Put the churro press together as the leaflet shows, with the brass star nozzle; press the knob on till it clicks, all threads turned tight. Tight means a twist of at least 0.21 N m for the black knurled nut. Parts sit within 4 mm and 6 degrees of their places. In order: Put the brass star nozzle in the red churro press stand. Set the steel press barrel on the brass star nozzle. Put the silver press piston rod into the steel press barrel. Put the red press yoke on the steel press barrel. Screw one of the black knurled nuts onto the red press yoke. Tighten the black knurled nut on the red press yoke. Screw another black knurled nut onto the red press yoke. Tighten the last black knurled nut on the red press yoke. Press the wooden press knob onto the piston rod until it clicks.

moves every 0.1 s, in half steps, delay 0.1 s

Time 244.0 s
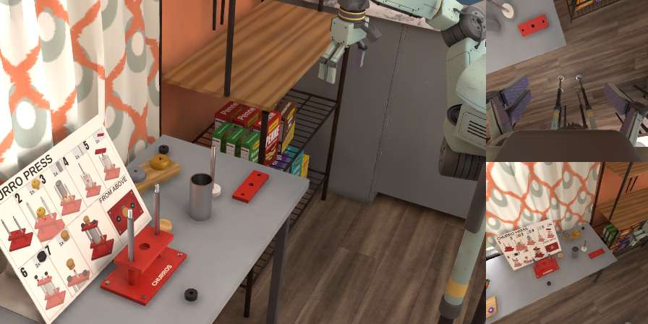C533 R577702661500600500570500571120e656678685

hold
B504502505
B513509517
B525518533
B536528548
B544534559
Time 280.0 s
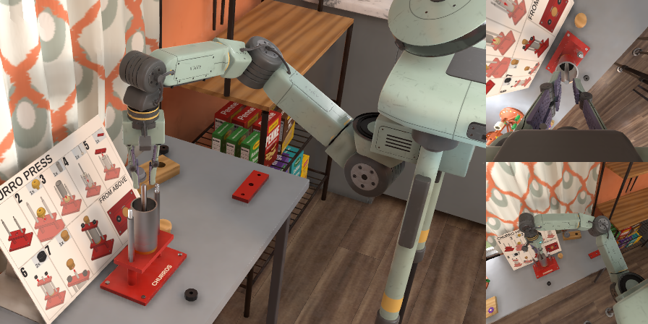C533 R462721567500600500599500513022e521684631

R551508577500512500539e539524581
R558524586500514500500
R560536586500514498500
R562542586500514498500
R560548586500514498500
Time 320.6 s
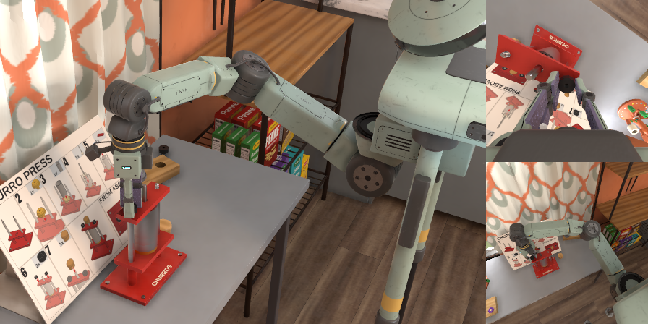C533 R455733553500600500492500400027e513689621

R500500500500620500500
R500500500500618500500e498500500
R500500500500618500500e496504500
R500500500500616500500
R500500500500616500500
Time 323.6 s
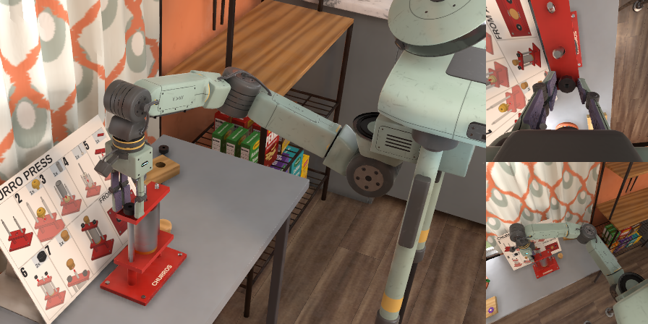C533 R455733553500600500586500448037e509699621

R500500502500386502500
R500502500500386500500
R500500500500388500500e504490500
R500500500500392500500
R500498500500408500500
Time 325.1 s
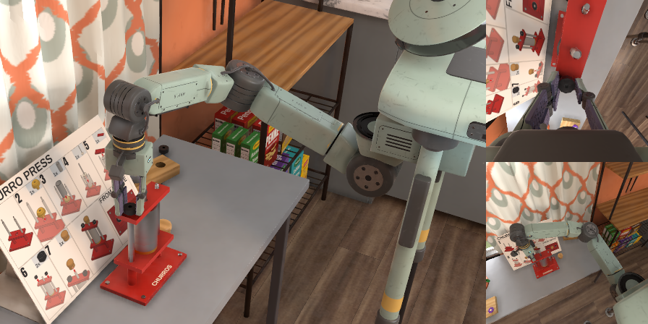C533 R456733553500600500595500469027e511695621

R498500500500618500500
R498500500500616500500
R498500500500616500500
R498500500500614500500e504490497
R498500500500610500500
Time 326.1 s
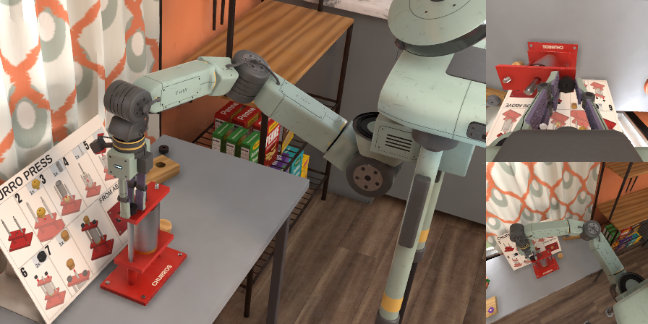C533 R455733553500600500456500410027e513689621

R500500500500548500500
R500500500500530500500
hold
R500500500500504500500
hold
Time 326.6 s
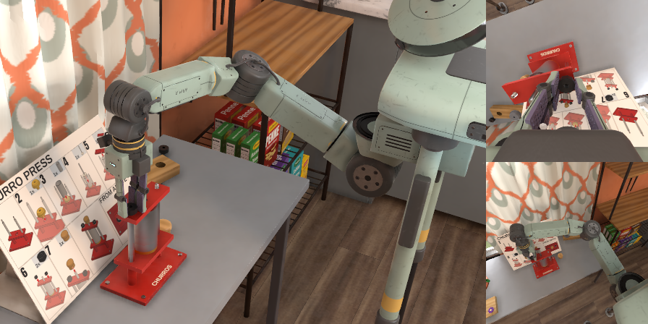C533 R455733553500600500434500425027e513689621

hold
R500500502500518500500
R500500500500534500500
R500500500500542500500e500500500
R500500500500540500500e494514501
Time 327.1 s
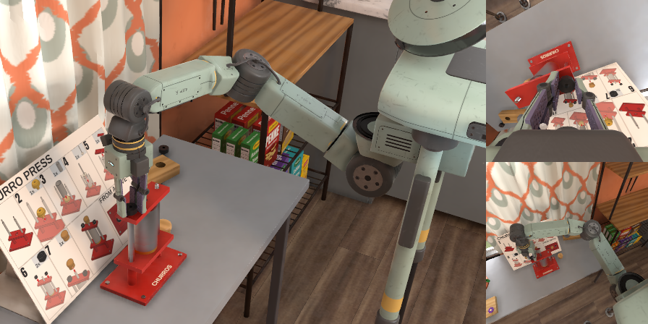C533 R455733553500600500424500435028e514688621

R502500500500528500500
hold
hold
hold
R502500500500516498500
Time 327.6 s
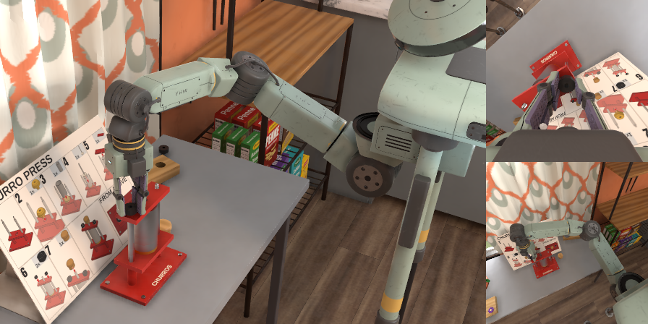C533 R455733554499600500415499448027e513690621

R502500500500532498500
R502500498500542500500
R502500498500538500500
R502500496500526500500
R500500496
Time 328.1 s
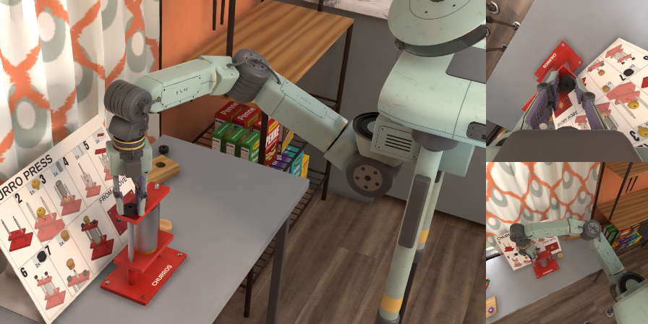C533 R455733554500600501404500471027e514688621

hold
hold
R500500496498514500500
R500500496498526500500
R500500496498532500500
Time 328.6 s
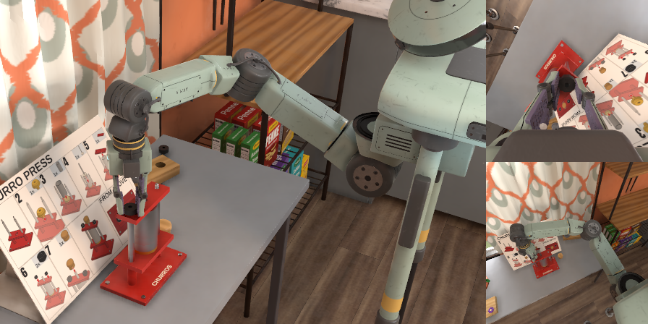C533 R455733554500600501402500478027e514688621

R500500496498530500500e498500500
R500500496498520500500
hold
hold
R500500500500500500500
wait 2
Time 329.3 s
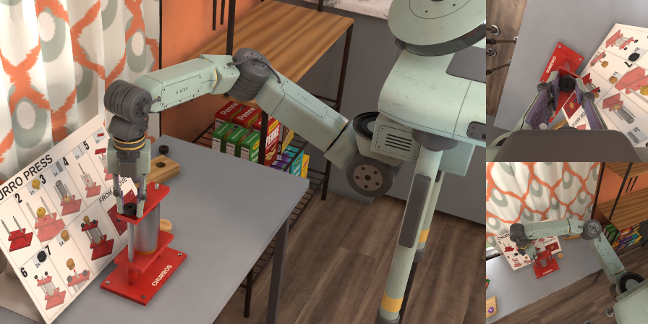C533 R455733554500600500400500493027e514687621

hold
R500500498500500500511
hold
R500500500
hold
hold
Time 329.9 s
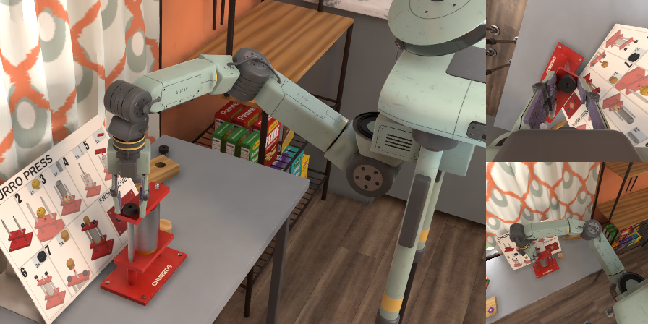C533 R455733554500600500400500493038e514687621

hold
R500470498500504500500
R500442498
R502424504498494500500
R502432518500482500509
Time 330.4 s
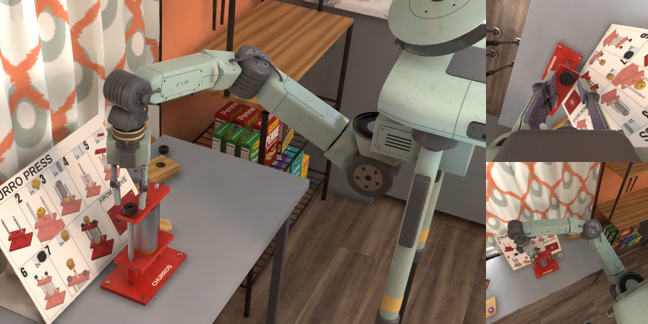C533 R455726554500600500400500494038e515685619

R502456553500472500500
R504480585500464500500
R503502609500462500500
R504514615500460500500
R505524613500460498500
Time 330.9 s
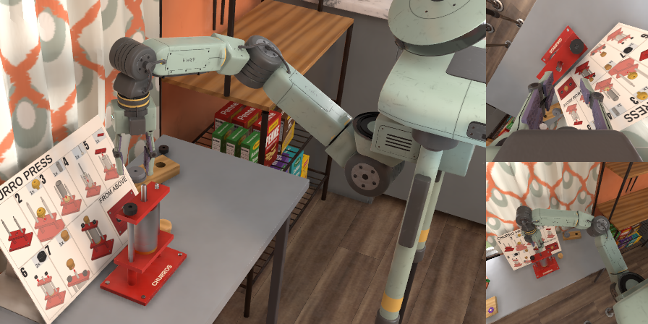C533 R456718572499600500406499467047e520683628

R505528613500462498500
R505532611502462500500
R505534611502462500500
R505536609502462500500e533538564
R505538607500462498500
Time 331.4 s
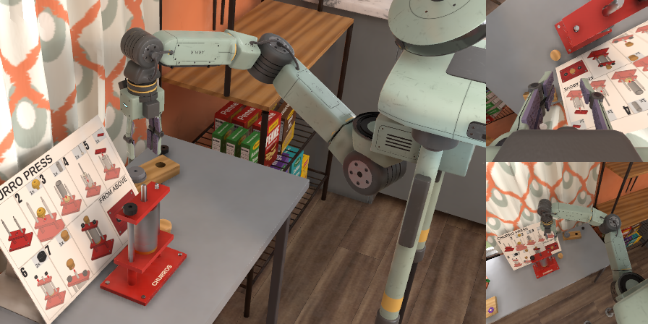C533 R457726600500600500422500437047e529689648

R505540609500460498500
R505540609500460500500
R505542607502462500500
R505544609502462500500
R503546607500462500500e538520535
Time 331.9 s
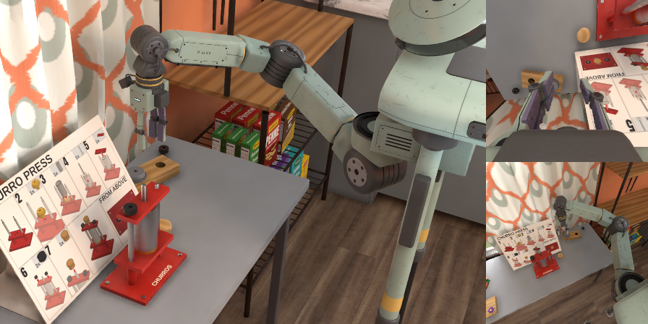C533 R459736628500600500448500415047e538699662

R503546607500460500500e539514531
R505548607500460500500e537518529
R506548603502462500500
R504550603502462500500
R504550601502462500500
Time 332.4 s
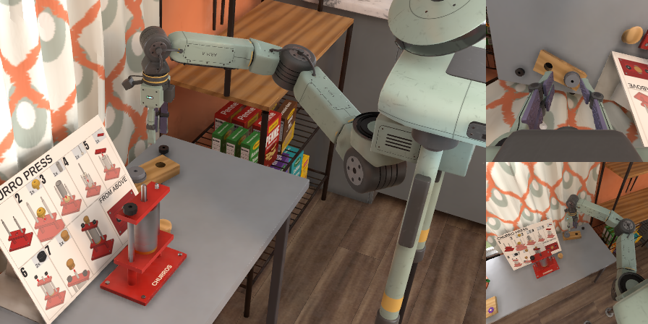C533 R460749655500600500479500402047e546705670

R506554603500460500500
R504556599500462500500
R504562599502462500500
R503562593502462502500
R504566587502460502500
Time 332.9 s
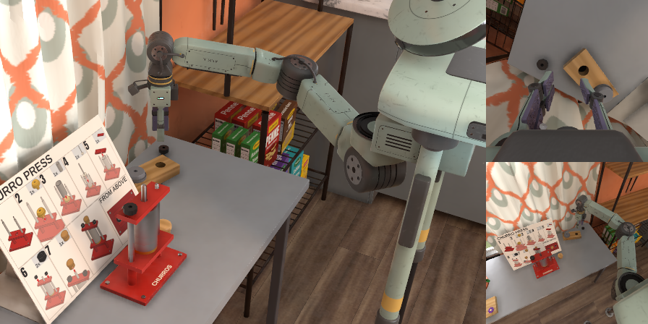C533 R461763681501600500513500401047e550713673

R503568579502460500500
R502562553502460500500
R501548528500464500500
R499526510500476500500
hold
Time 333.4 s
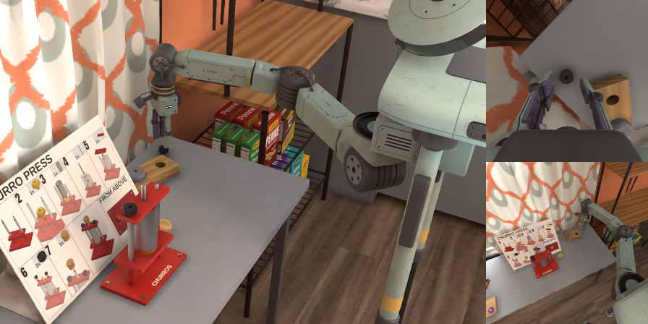C533 R462778695500600499545499410047e549721674

hold
hold
hold
R500514498
R500530498
R500536498500500502500
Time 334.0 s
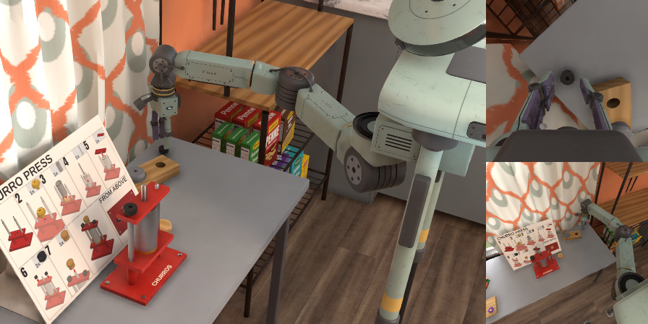C533 R461780695500600500546500411047e549723674

R500528500
R500514500
hold
hold
R500500500500500500470
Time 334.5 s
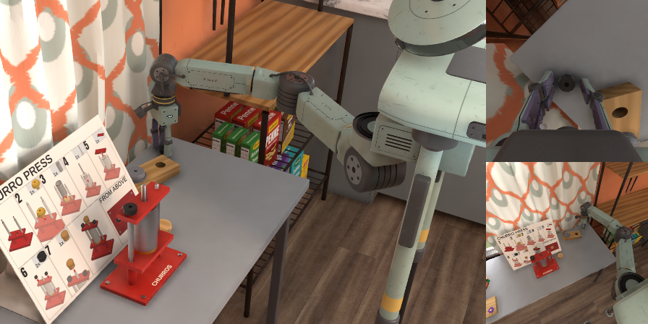C533 R461785695500600500546500411047e550725675

hold
hold
hold
hold
hold
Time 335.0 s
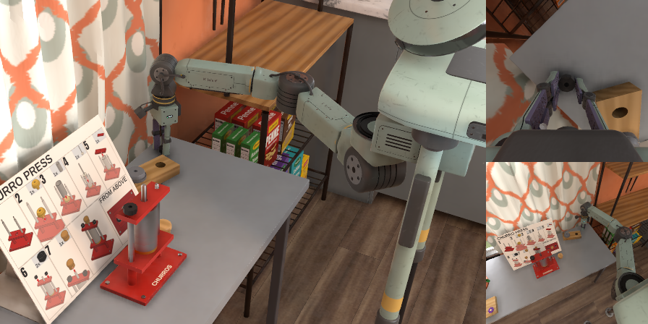C533 R461785695500600500546500411028e550725675

hold
hold
hold
hold
R500472496500492500500
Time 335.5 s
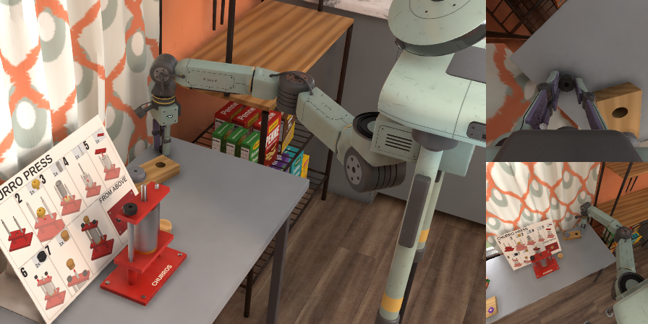C533 R461785695500600500546500411027e550725675

R501442488500482500500
R502418468502470500500
R502414446500464500500
R503420426500462498500
R504426414498462498500
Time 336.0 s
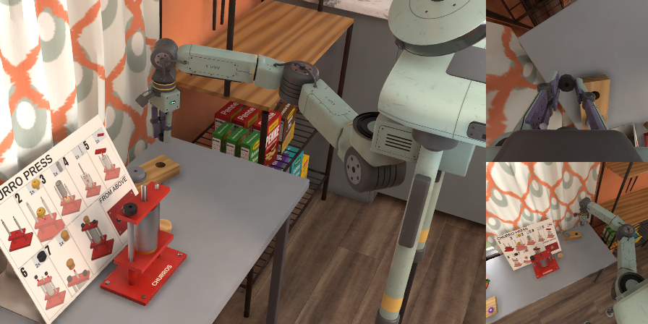C533 R462769687499600500564501423027e551718675

R505432406500460500500
R506440404498462500500
R504444400498462500500
R504448396498462498500
R504452396500460498500e486458482
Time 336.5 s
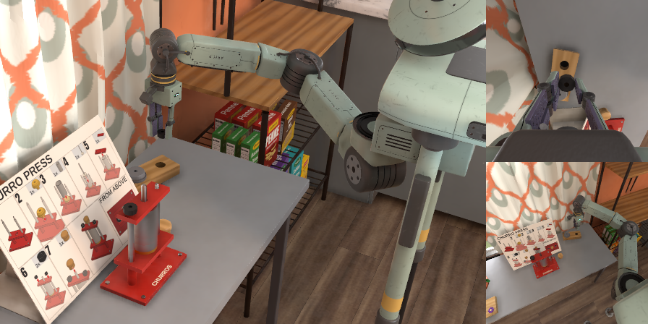C533 R463752663499600501586501449027e552709674

R504456398500460498500e486458480
R504456396498462500500e480466480
R505458392498462500500
R505460394498462500500
R505462392498460500500
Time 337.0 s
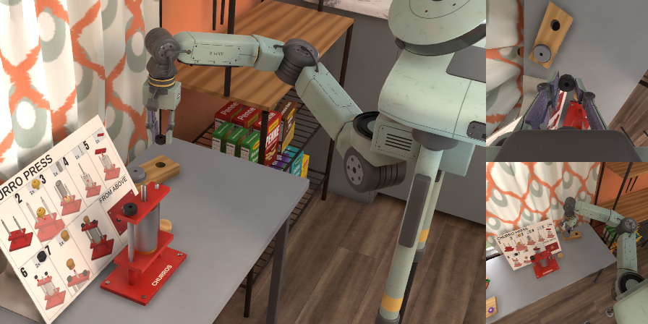C533 R465741636499600501598501482027e548701669

R505464394500462500500
R505466390500462500500
R505468390500462498500
R505470390498460498500
R505472388498460500500
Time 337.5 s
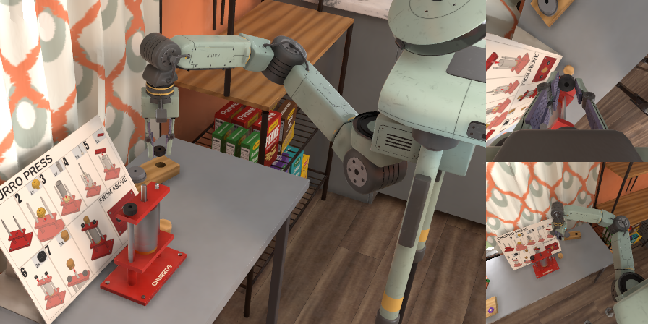C533 R466732609500600500599500516027e538696661

R505476390500462500500
R505480392500462500500
R504484400498462500500
R503498424498464500500
R501510456500470500500
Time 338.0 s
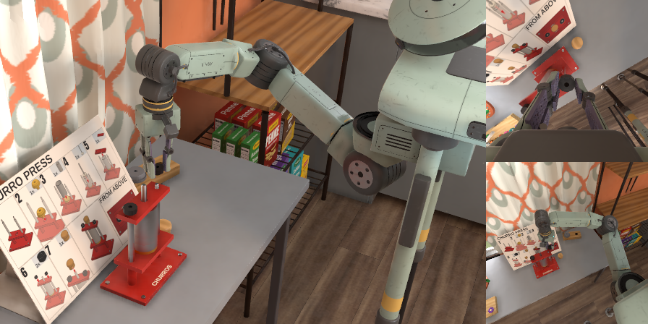C533 R467727581500600500587500549027e526693647

R500512480500482500500
hold
hold
hold
hold
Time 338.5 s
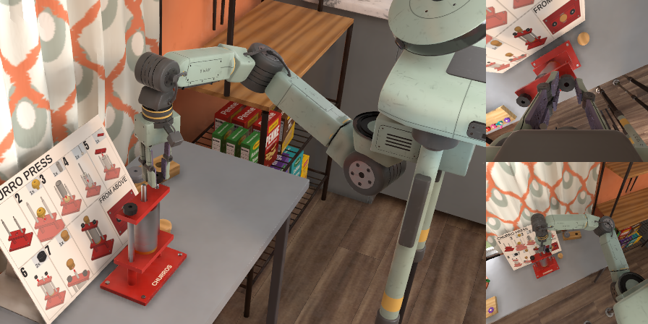C533 R467729577500600500582500558027e523694644

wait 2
R500502500
R500506500
R500510502
R500512502
R500512500
R500512500
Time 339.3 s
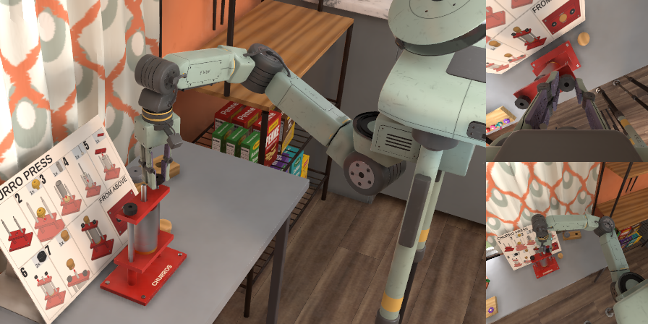C533 R467730578500600500582500558027e523694644

R500510500
hold
hold
R500504500500522500500
R500504500500548500500
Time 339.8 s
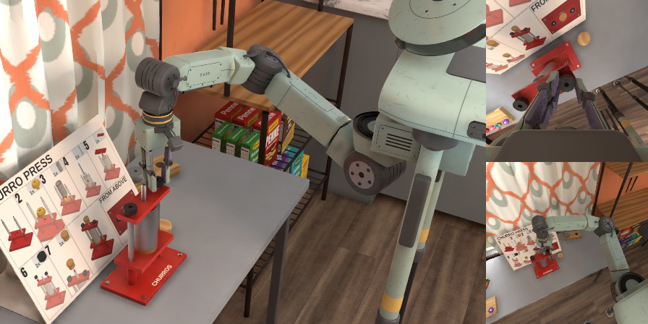C533 R467732578500600500582500557027e523695645

R500504500500580500500
R500504502500602500500
R500502502500616500500
R500502502500620500500e510482499
R502502502500620500500e506492501
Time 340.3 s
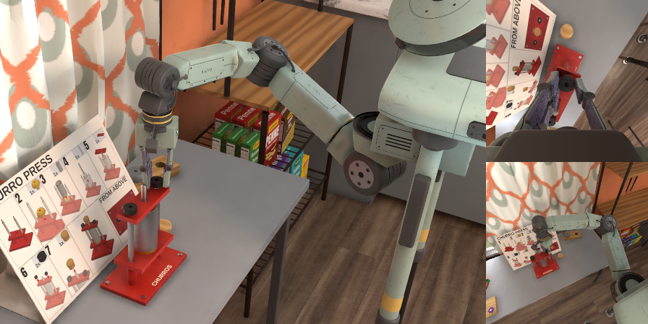C533 R467732577500600500598500481027e525690644

R502502502500616500500e500502502
R502502502500618500500e500500500
R502502502500618498500e502494498
R504502502500620498500e500498498
R504502500500620498500e500500500
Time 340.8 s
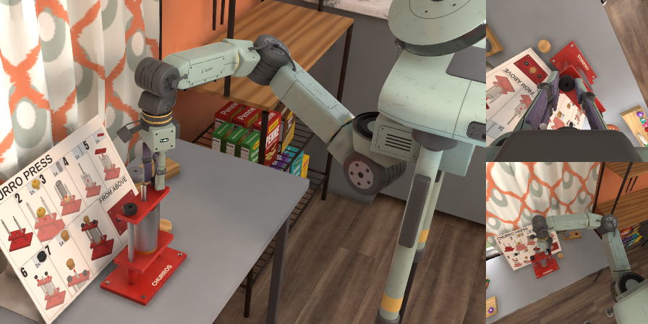C533 R467732578500600500535500406027e526688644

R504502500500620498500e496506500
R504502500500620498500
R504502500500618498500e500502500
R504500500500616498500e500500500
R504500498500618498500e496510502
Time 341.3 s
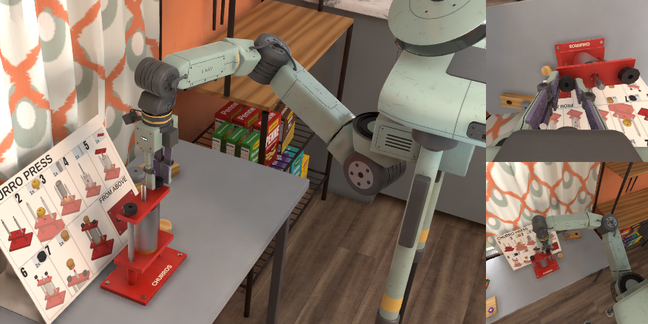C533 R467732578499600500437500422027e526688644

R504500498500618498500e502498500
R504500498498618498500e500500500
R504500498498614500500e500498500
R504500497500594500500
R504500497500568498500
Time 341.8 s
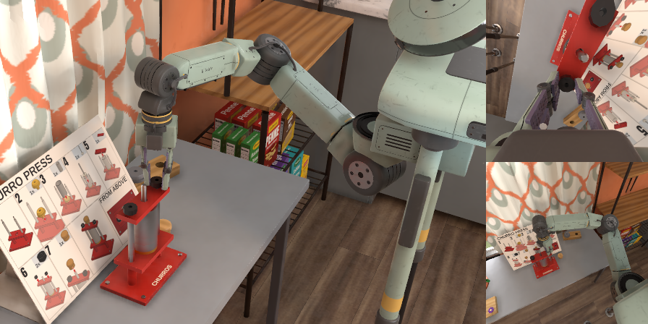C533 R467732578500600500401500512027e526688644

R502500496498538500500
hold
hold
R502500496500500498500
hold
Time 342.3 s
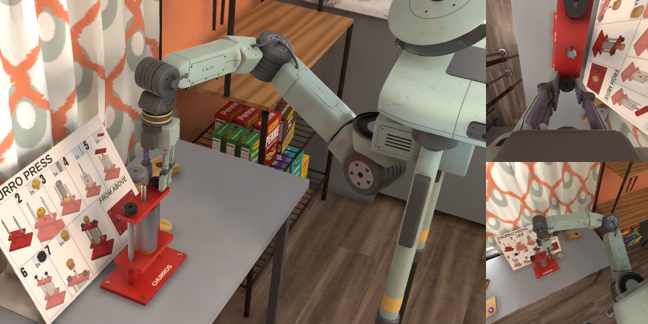C533 R467732578500600500406500534027e527686644

hold
R500500500500500500500
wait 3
R502500498500474500510
R502500496500446500500
R502500496498414500500
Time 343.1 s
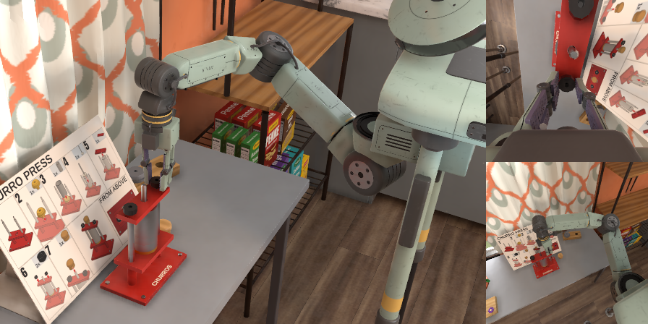C533 R467732578500600500403500524031e527686644

R500500498500396500500
R500500500500386500500
R500500500500382500500e480538502
R500500500500384500500
R500502500502384500500
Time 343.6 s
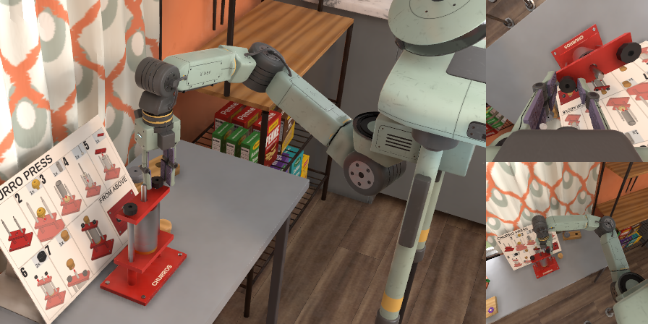C533 R467732578500600500423500436037e523694645

R500502500502384500500e496506498
R500500500500384500500
R500498502500384500500e498506500
R500500500500380500500e502496500
R500500500500382500500
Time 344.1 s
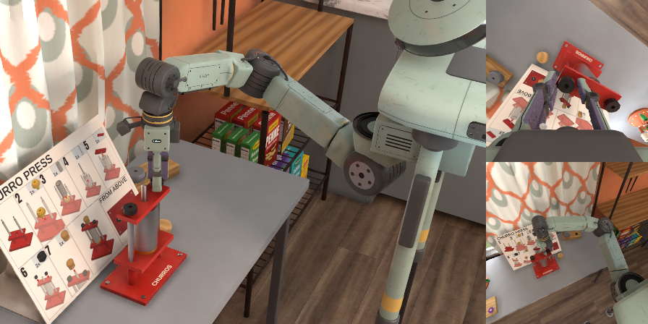C533 R467732578500600500516500401037e522698645

R500500500500386500500e500498500
R500500500500382500500e500500500
R500500500500384500500e500500500
R500500500500384500500e502496500
R500500500500384500500
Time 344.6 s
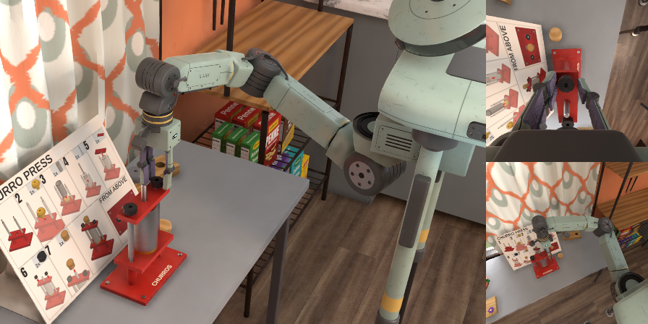C533 R467732578500600500592500462037e522698645

R500500500500382500500e502498500
R500500500500382500500e502498500
R500500502500382500500
R500500500500380500500e500498500
R500502500500384500500
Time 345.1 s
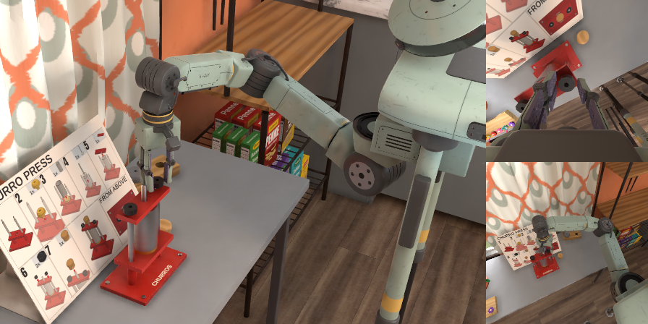C533 R467732578500600499580500560037e522698645

R500498500500382500500e504492500
R500500500500382500500e502496500
R500500500500382500500
R500500500500382500500e500498500
R500502500500386500500
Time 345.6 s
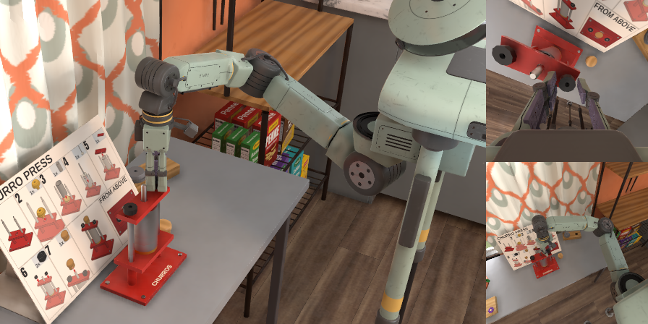C533 R468732578500600499490501599037e522698645

R498498502500412502500e500500500
R498500500500444500480
R498500500500492500500
R500500500500536500500
R500500500500576500500
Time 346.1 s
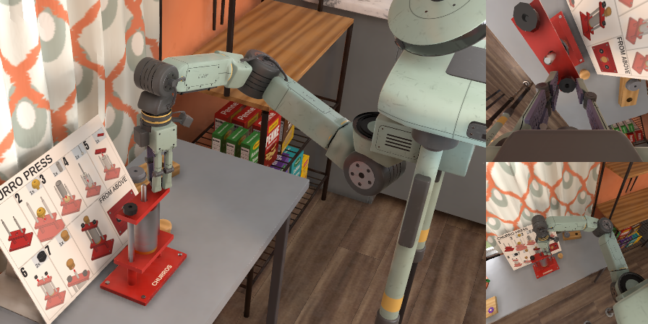C533 R467732578500600500446500584029e521698645

R502500498500604500500
R502500498500618500500
R502500498500618500500
R502500498500618500500
R500500498500618500500e510478497
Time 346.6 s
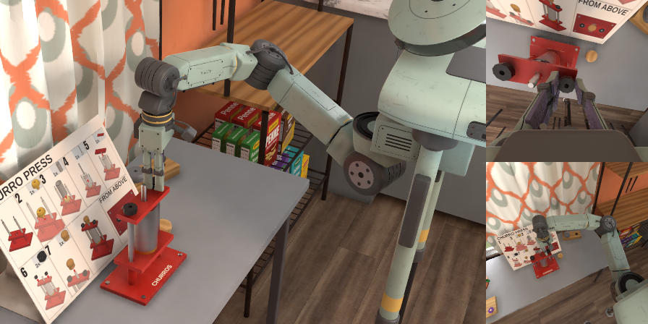C533 R467732578500600500534500594027e524692645

R500500498500620500500e504488497
R500500498500618500500e500498498
R500500498498618500500e500500500
R500500498498618500500e502494498
R498500498500618500500e500498498
